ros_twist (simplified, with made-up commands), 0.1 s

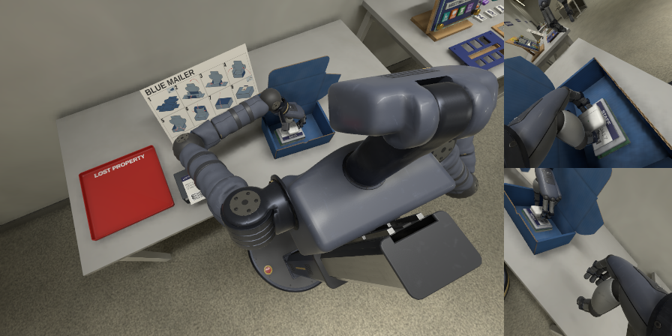R 279 -421 167, 0 0 -100, 94 34 0, 38, tips 15 20 124, 21 73 125, 4 73 125, -12 74 122, -27 76 109. L 397 -105 69, 0 0 -100, 10 100 0, 41, tips 15 -18 124, 23 -74 125, 6 -74 125, -10 -43 56, -22 -42 51. Base. Camera -13 254 880, 35 -15 -92, -41 -91 -1

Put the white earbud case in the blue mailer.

right_twist: {linear: {x: 0.000, y: 0.000, z: 0.000}, angular: {x: 0.00, y: 0.00, z: 0.00}}
right_gripper: {position: 0.038}
right_thumb: {thumb_x: 0.000, thumb_y: 0.000, thumb_z: 0.000}
right_index: {index_x: 0.000, index_y: 0.000, index_z: 0.000}
right_middle: {middle_x: 0.000, middle_y: 0.000, middle_z: 0.000}
right_ring: {ring_x: 0.000, ring_y: 0.000, ring_z: 0.000}
right_little: {little_x: 0.000, little_y: 0.000, little_z: 0.000}
left_twist: {linear: {x: 0.002, y: 0.001, z: -0.040}, angular: {x: 0.00, y: 0.00, z: 0.00}}
left_gripper: {position: 0.026}
left_thumb: {thumb_x: 0.000, thumb_y: 0.000, thumb_z: 0.000}
left_index: {index_x: 0.000, index_y: 0.000, index_z: 0.000}
left_middle: {middle_x: 0.000, middle_y: 0.000, middle_z: 0.000}
left_ring: {ring_x: 0.000, ring_y: 0.000, ring_z: 0.000}
left_little: {little_x: 0.000, little_y: 0.000, little_z: 0.000}
cmd_vel: {linear: {x: 0.000, y: 0.000}, angular: {z: 0.00}}
